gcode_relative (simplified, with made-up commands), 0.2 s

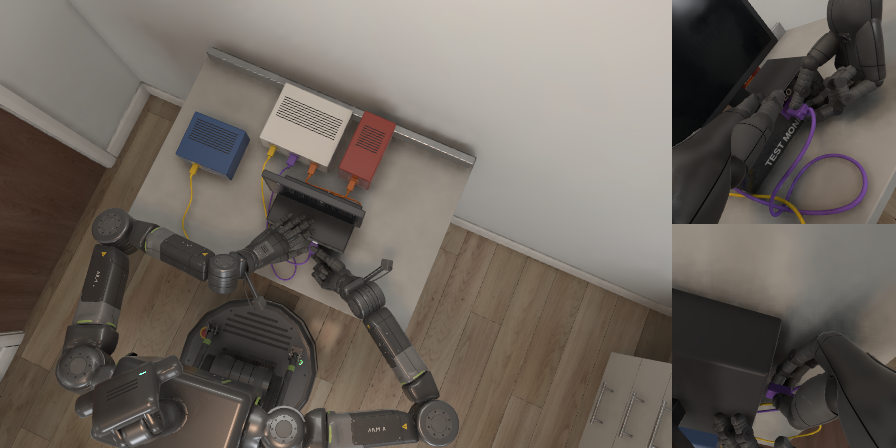R 449 -162 43, 47 87 -13, -16 -6 -99, 5, tips 12 37 123, 23 56 124, 6 57 124, -10 43 56, -22 41 51. L 424 -80 40, 14 -9 -99, -80 58 -16, 30, tips 55 -104 74, 27 -143 96, 4 -155 100, -17 -145 97, -40 -123 85. Base. Camera 343 -252 1363, 14 4 -99, 29 -96 0

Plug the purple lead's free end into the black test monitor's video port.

T1 G91 G1 X3.7 Y-0.9 Z0.5 A0.0 B0.2 C-1.0 S0.0
T1 M100 (thumb) 1.2 -0.2 0.1
T2 G91 G1 X-4.5 Y0.4 Z-1.7 A0.0 B0.0 C0.0 S15.9
T2 M100 (index) 0.6 -2.0 -2.6
